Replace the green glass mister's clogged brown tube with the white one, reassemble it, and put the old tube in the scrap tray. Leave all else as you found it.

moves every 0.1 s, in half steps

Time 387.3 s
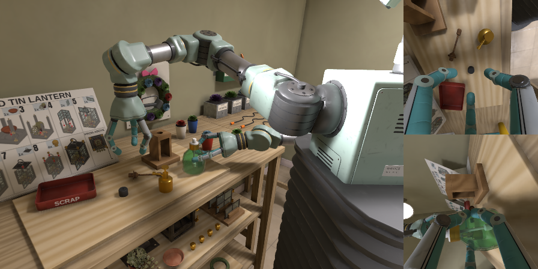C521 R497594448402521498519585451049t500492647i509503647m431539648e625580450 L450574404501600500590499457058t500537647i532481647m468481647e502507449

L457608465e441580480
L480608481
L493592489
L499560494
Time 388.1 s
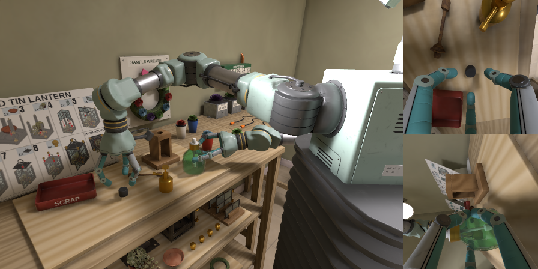C521 R497594448402521498519585451049t500492647i509503647m431539648e625580450 L444595400500600500589500454058t500537647i532481647m468481647e494521447

hold
L501508498t500495500i496503500m505503500
L503522500
L503538500t500495500i496502500m505503500
L503546500t500495500i496502500m505503500
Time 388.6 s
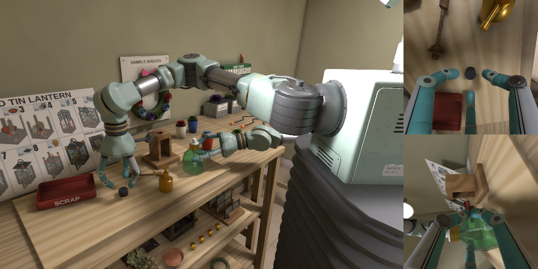C521 R497594448402521498519585451049t500492647i509503647m431539648e625580450 L444598400500600500589500454048t500532647i528484646m472484647e493524447

L501546498t500495500i496502500m505503500
L503538497t500495500i496502500m505503500
L503524497t500495500i496502500m505503500
Lt500495500i496502500m505503500
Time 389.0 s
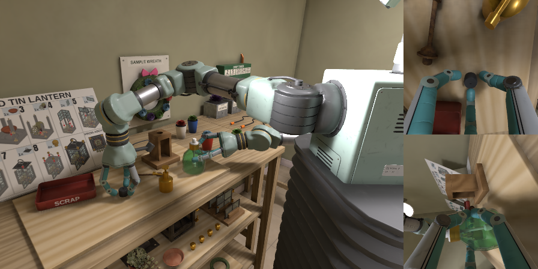C521 R497594448402521498519585451049t500492647i509503647m431539648e625580450 L444605400500600500589500454036t500526647i524486646m478487647e493529447

Lt500495500i496502500m505503500
Lt500495500i496503500m505503500
Lt500495500i496503500m505503500
Lt500495500i496503500m505503499
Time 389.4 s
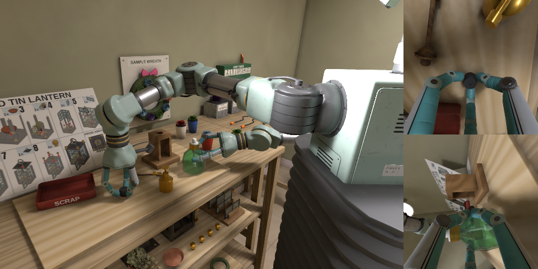C521 R497594448402521498519585451049t500492647i509503647m431539648e625580450 L444606400500600500589500454025t500520647i520489647m483490647e493529447

Lt500499500i499500500m502501499
L501492498t500496498i494503498m506504497
L501466498t500492496i489506495m511507494
L501434498500502500500t500489495i486508493m515509492
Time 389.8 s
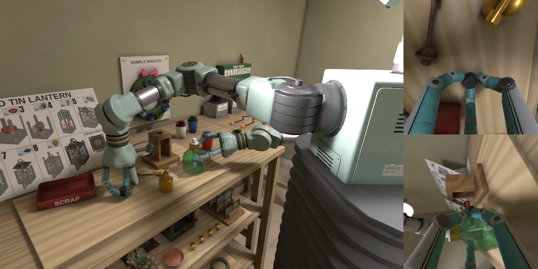C521 R496594448402521498519585450049t500492647i509503647m431539648e625580450 L444605400500600500589500454021t500518647i518489647m485491647e493529447

L503398500500504500500m514508492
L506372499500506500500e517408495
L513358506500506500500t500490495e528396497
L526356513500508500500m513507493
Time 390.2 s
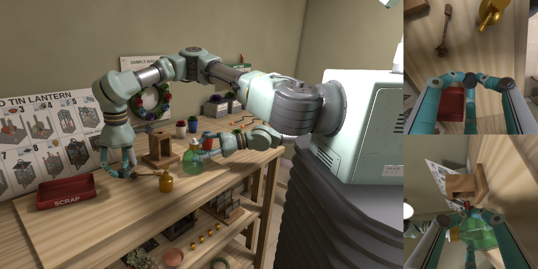C521 R497594448402521498519585450049t500492647i509503647m431539648e625580450 L445588401500600500588500452020t500518646i518490646m486492646e495516447

L550374533500510500500
L575400553500512500500
L598434570500514500500
L612462581500514500500
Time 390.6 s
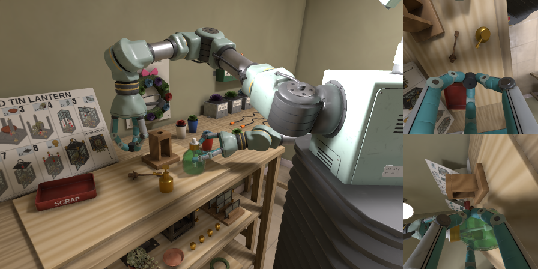C521 R497594448402521498519585451049t500492647i509503647m431539648e625580450 L454571408500600500585500447020t500518646i518490646m486492646e508503452

L618484586501514498500e634492560
L620494587501514498500e641500555
L623498587501514498500e646508549
L623496587500514500500e653510540
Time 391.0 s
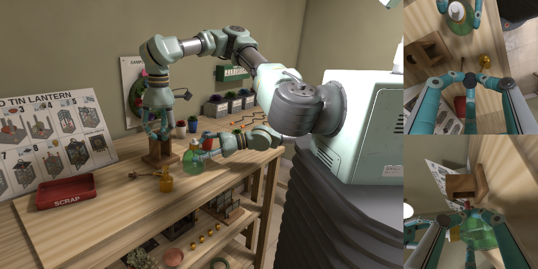C521 R497594448402521498519585451049t500492647i509503647m431539648e625581450 L472569422499600500580500440020t500518646i518490646m486492646e530502461

L623496587500514500500
L618500583501514498500
L595512567500510497500
L567522547500508497500i486508493m512508494
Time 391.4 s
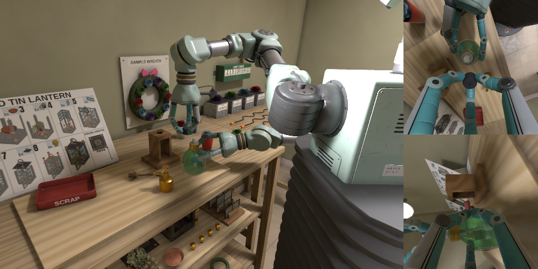C521 R497594448402521498519585451049t500492647i509503647m431539648e624580450 L488569434499600500576501435020t500518646i518490646m486492646e553505465

L540522527
L521516512
hold
hold
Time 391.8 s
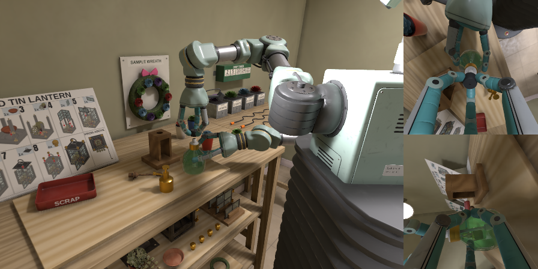C521 R497594448402521498519585450049t500492647i509503647m431539648e624580450 L495572439500600500574499433020t500518646i518490646m486492647e559508466

L503498500
hold
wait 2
L501508496
L501520493
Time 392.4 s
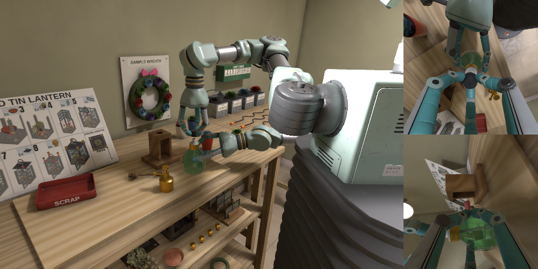C521 R497594448402521498519585451049t500492647i509503647m431539648e624580450 L495573439500600500574500433020t500518646i518490646m486492647e559509466

L501532493
L501534496
L503526497
hold
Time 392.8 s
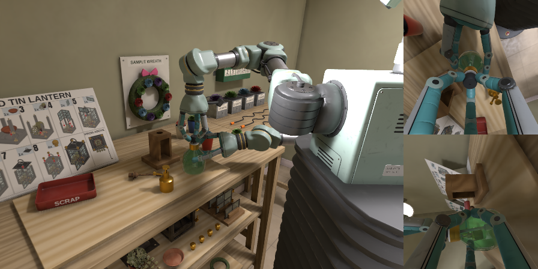C521 R497594448402521498519585450049t500492647i509503647m431539648e624580450 L495578438501600500574499433020t500518646i518490646m485492647e558513467

L503504497502500501500
hold
hold
hold
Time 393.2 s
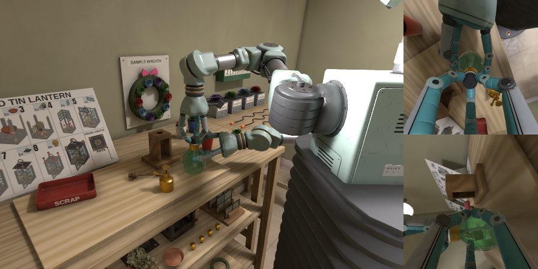C521 R497594448402521498519585451049t500492647i509503647m431539648e624580450 L495579438500600500574500433020t500518646i518490646m486492647e558514467

L501498498500502500500t500493497i490507495m510505495
L501498498500504500500t500498499i496502498m503502498
Lt500501500i501500500m499500500
Lt500502500i502499500m498499500
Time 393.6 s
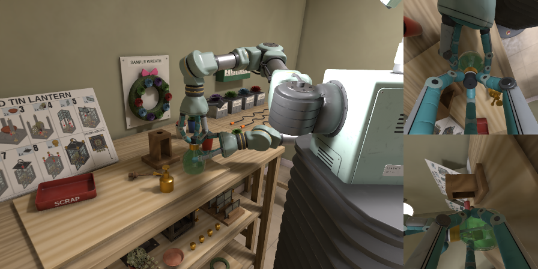C521 R497594448402521498519585451049t500492647i509503647m431539648e624580450 L495579438500600500573500432023t500519646i519489646m484491647e558514467

Lt500503500i503498500m497498500
L501494498t500504500i503498500m497498500
L503474497t500511500i510494500m488493500
L498454493500496500500t500519500i516491500m482489500
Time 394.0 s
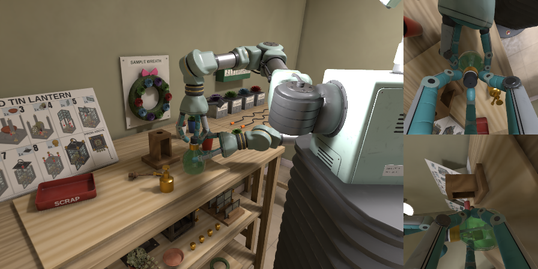C521 R497594448402521498519585450049t500492647i509503647m431539648e624580450 L495577438500600500573500432040t500528646i526485647m477487647e558513467

L484442469500488500500t500519500i515491500m482489500e479450488
L465442441500478500500t500512500e446448487
L449458414500470500500i504498500e412456485
L437474397500464500500m498499500e389468484
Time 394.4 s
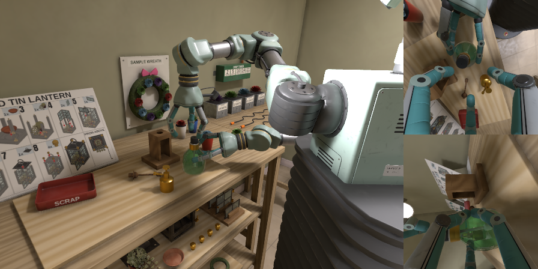C521 R497594448402521498519585451049t500492647i509503647m431539648e624580450 L489570430500600500581500441071t500544647i538478647m462478647e551505465

L432490390500462500500
L432504390500462500500
L440532402499466502500
L452558417499472502500
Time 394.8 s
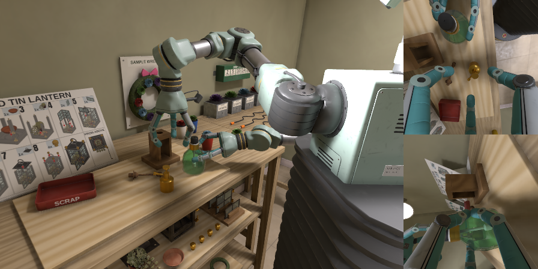C521 R497594448402521498519585451049t500492647i509503647m431539648e625580450 L479572414500600500591500458071t500544647i538478647m462478647e531503461

L470572445499482502500
L485568467
L494546485
L501524493
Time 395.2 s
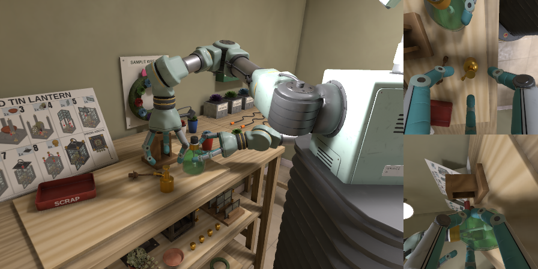C521 R497594448402521498519585451049t500492647i509503647m431539648e625580450 L476582409500600500593500463071t500544647i538478647m462478647e520513461

hold
hold
hold
hold
L501522498t500495500i495502500m505503500e497518503
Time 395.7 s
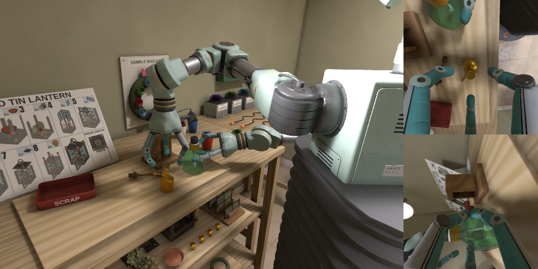C521 R497594448402521498519585450049t500492647i509503647m431539648e625580450 L476583409500600500593500463071t500544647i538478647m462478647e520514461

L501550498500502500500
L501584498t500495500i495502500
L501604498t500495500i496503500m505503500
L503602497t500495500i496503500m505503500
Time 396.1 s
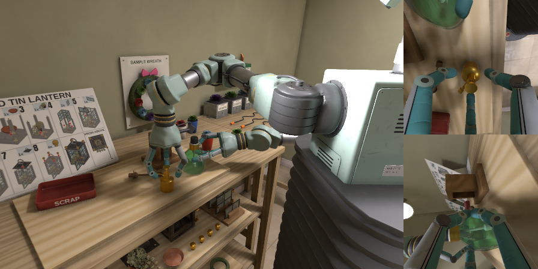C521 R497594448402521498519585451049t500492647i509503647m431539648e625580450 L475596409500600500593500462057t500537647i532481647m468482647e518523462

L503584497t500495500i496503500m505503500
L503554497t500495500i495503500m505503500
Lt500495500i495502500m505503500
Lt500495500i495502500m505503500
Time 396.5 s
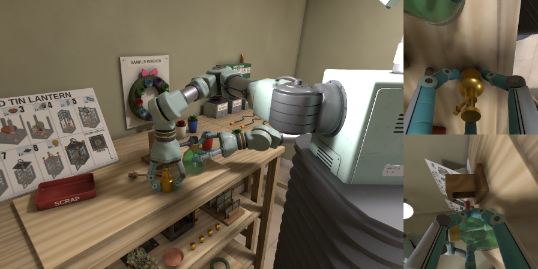C521 R497594448402521498519585451049t500492647i509503647m431539648e625580450 L476605409500600500593500462044t500530647i527485647m474485647e517533463

Lt500495500i495503500m505503500
Lt500495500i496503500m505503500
Lt500496499i494504498m506504498
Lt500486494i482510491m518511490
L501492498t500477489i471516483m529517482
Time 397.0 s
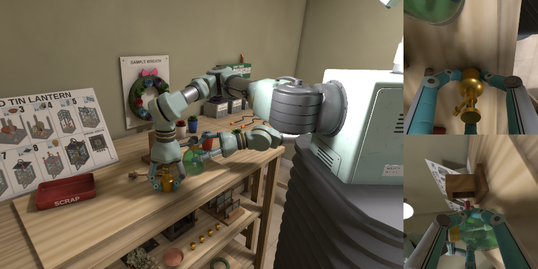C521 R497594448402521498519585451049t500492647i509503647m431539648e625580450 L476605409500600500593500462039t500528647i524486647m476486647e517534463

L501466498t500475487i469517480m531518479
L501434498i470517481m531518480e507440501
L504400498t500476488i470517482e513408497
L504374498e518388491
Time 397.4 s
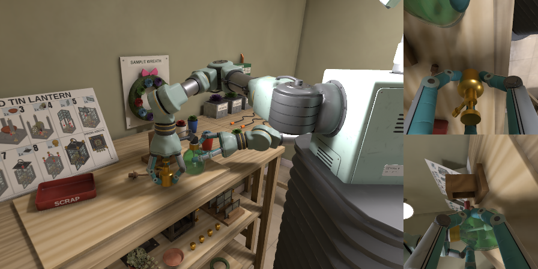C521 R497594448402521498519585450049t500492647i509503647m431539648e625580450 L475597409500600500593500462036t500526646i523487646m477487646e518526463

L506360502e530380488
L511358509500502500500
L526370534
L542392560
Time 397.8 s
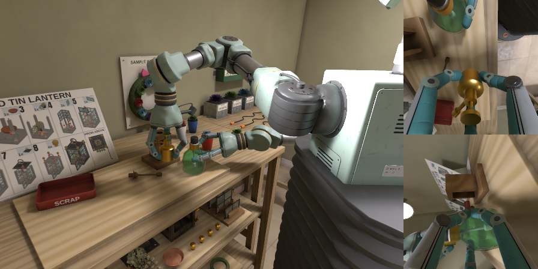C521 R497594448402521498519585451049t500492647i509503647m431539648e625580450 L477576411500600500592500462036t500526646i523487646m477487646e524508461

L560424588
L572454605
L578476613
L577492612e636532520
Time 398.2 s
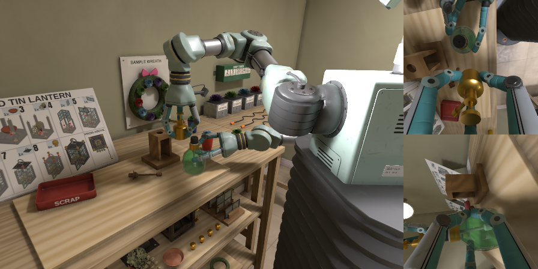C521 R497594448402521498519585451049t500492647i509503647m431539648e625580450 L486567426500600500592500462036t500526646i523487646m477486646e544506465

L562508589
L543522561i469516482
L525524533
L513516516
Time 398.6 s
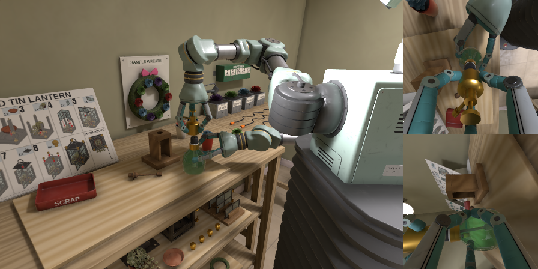C521 R497594448402521498519585451049t500492647i509503647m431539648e624580450 L494569438500600499592500461036t500526646i523486646m477487646e558511467

L508508506
hold
hold
hold
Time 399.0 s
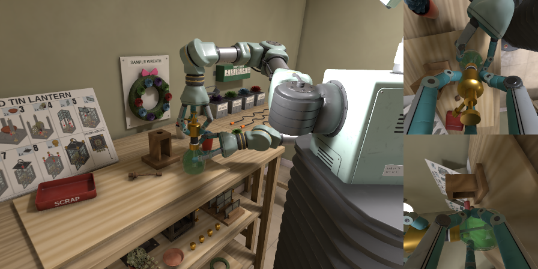C521 R497594448402521498519585451049t500492647i509503647m431539648e624580450 L495571439500600500592500461036t500526646i523486646m477487646e559512467

hold
L503510497
L504524495
L504538495
L503542497
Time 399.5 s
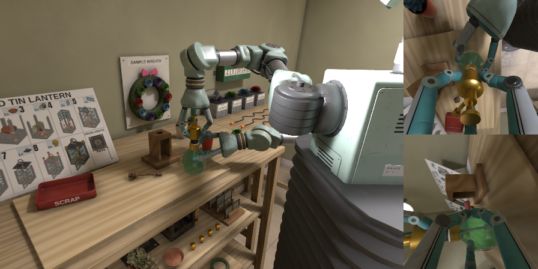C521 R497594448402521498519585451049t500492647i509503647m431539648e624580450 L495574439500600500592500461036t500526646i523486646m477487646e559515468

L501538498
L501530498
hold
L503508497500508500500
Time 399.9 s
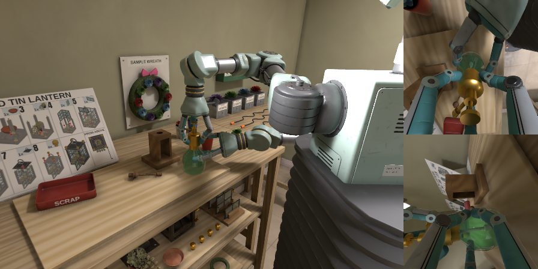C521 R497594448402521498519585450049t500492647i509503647m431539648e624580450 L495580439500600500592500461036t500526646i523487646m477487646e558521469

L501500498500546500500
L501502498500592500500e503460493
L503502500500628500500
L503502500500646500500
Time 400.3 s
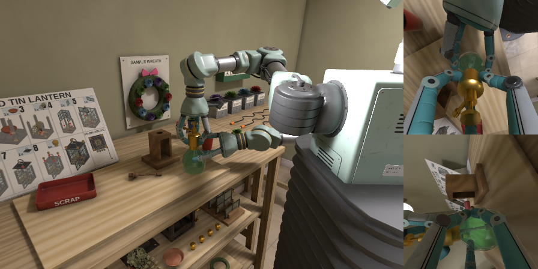C521 R497594448402521498519585451049t500492647i509503647m431539648e624580450 L495580439500600500573500431036t500526646i523486646m477487646e558516468

L503502500500654500500e500430482
L503502500500656500500
L503502500500658500500
L503502500500658500500e490430474
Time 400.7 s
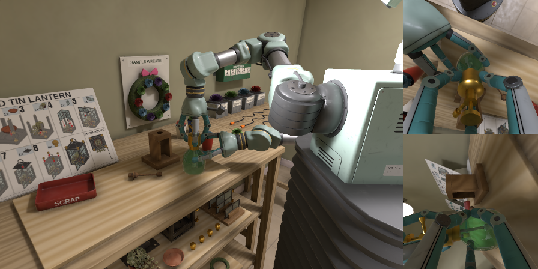C521 R497594448402521498519585451049t500492647i509503647m431539648e624580450 L495580438500600500499500400036t500526646i522486646m477487646e558505465

L503502500500658500500i470515482
L503502500500658500500
L503502500500658500500e481432466
L504502501500658500500
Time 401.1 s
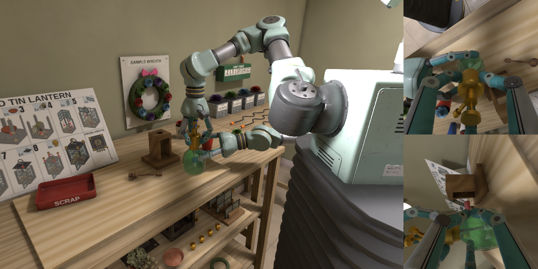C521 R497594448402521498519585451049t500492647i509503647m431539648e624580450 L495580438500600500425500434036t500526646i522486645m476487646e556493460

L504502501500658500500e473430460
L504502501500658500500
L504502501500658500500
L504502501500658500500e461434450
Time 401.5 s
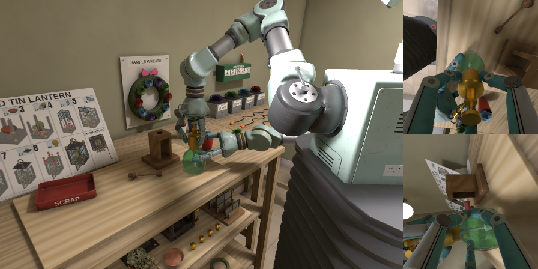C521 R497594448402521498519585451049t500492647i509503647m431539648e625580450 L495580439500600500401500511036t500526646i522486645m477487646e552482453

L506502499500658500500
L506502499500658500500
L504502498500658500500e444440436
L504502498500658500500
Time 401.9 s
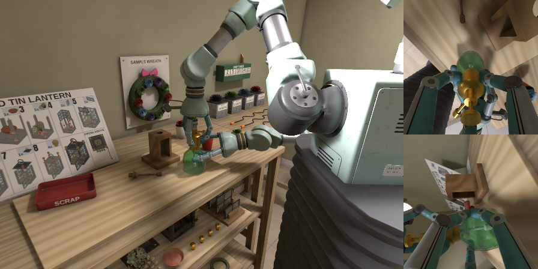C521 R497594448402521498519585451049t500492647i509503647m431539648e625580450 L495580439500600500442500581036t500526646i522486645m477487646e545471444

L504502498500658500500
L504502498500650500500
L503500500500612500500
hold
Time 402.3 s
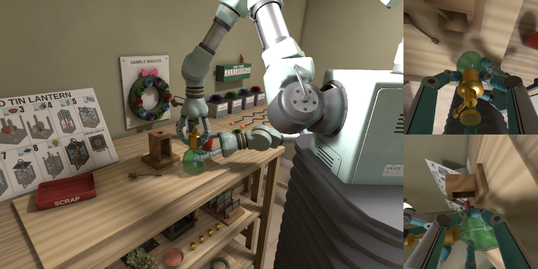C521 R497594448402521498519585451049t500492647i509503647m431539648e625580450 L495580439500600500516500599036t500526646i522486646m477487646e536464433

Li470515483m532517480
L504500498
hold
hold
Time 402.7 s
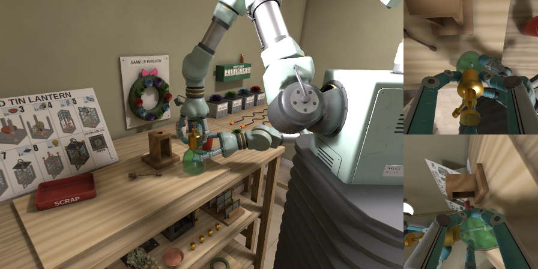C521 R497594448402521498519585451049t500492647i509503647m431539648e625580450 L495580439500600500528500596036t500526645i522486646m477487646e534463432

L504502498500500500500t500482492i477512488m525513486
L504502498500498500500t500494498i492505497m509505497
Lt500501500i501500500m499500500
L503502497500496500500t500502500i501499500m498499500
L503502497500490500500t500503500i502499500m498499500
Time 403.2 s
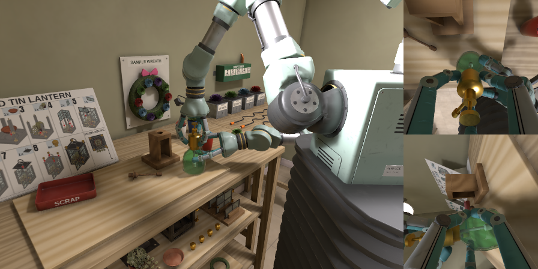C521 R497594448402521498519585451049t500492647i509503647m431539648e625580450 L495580439500600500527500596041t500527646i525485646m475485646e534463432

L503500497500474500500t500504500i502498500m497499500
L503496497502434501500t500506500i504498500m496498500
L503494497502394501500i504498500
L501494498502362501500t500502501i503499500
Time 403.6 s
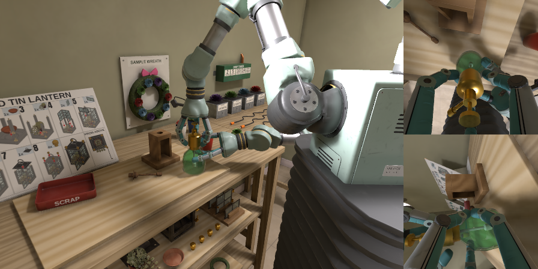C521 R497594448402521498519585451049t500492647i509503647m431539648e625580450 L495581439500600500508500600049t500533646i528483646m472484647e538465436

L500496500500348500500t500501501m499499500
L500496500500340500500
L500496500500338500500
L500496500502338501500e548574565
